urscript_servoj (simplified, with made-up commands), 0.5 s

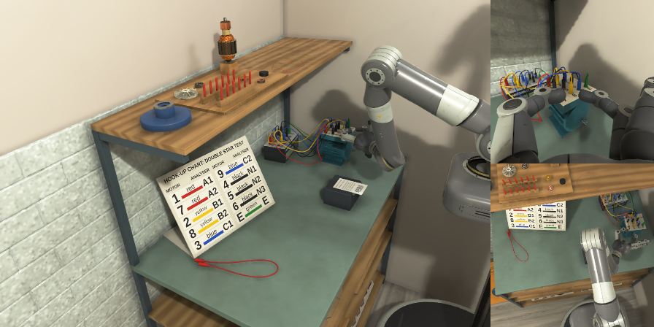R joints -5 58 -24 134 66 -104 144, 562 -305 200, 72 -70 -1, -70 -72 -1, 21, tips 0 -23 157, 30 125 157, 0 21 160, -30 124 157. Torso joints 849. Base. Camera 160 1200 910, 47 -73 -49, -86 -51 -6
servoj([-0.0894, 1.0037, -0.4118, 2.3383, 1.1501, -1.8077, 2.5174])
rq_move(221)
set_thumb([0.000, -0.023, 0.157])
set_index([0.030, 0.125, 0.157])
set_middle([0.000, 0.021, 0.160])
set_ring([-0.030, 0.124, 0.157])
set_torso([0.849])
set_base([0.000, 0.000, 0.0000])

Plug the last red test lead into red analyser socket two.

servoj([-0.1571, 0.9819, -0.3749, 2.3767, 1.2314, -1.8339, 2.5114])
set_thumb([0.000, -0.023, 0.158])
set_middle([0.000, 0.021, 0.161])
set_ring([-0.030, 0.125, 0.157])
set_base([0.000, 0.000, -0.0003])
